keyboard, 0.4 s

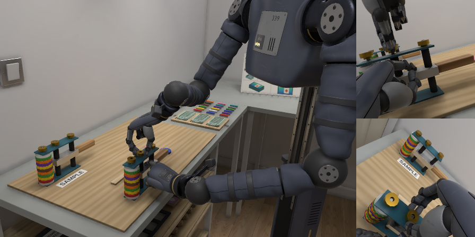R -100 427 850, 0 100 0, -95 0 31, 18, tips 15 29 124, 24 62 125, 6 63 125, -10 43 56, -22 42 51. L -45 531 850, -23 72 65, 77 54 -33, 0, tips 33 -78 94, 29 -110 122, 6 -40 64, -10 -37 59, -22 -38 54. Camera 1423, 1 35 94, 100 -4 0

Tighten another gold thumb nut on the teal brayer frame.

R> e1 x15 L> index 0 0 -1
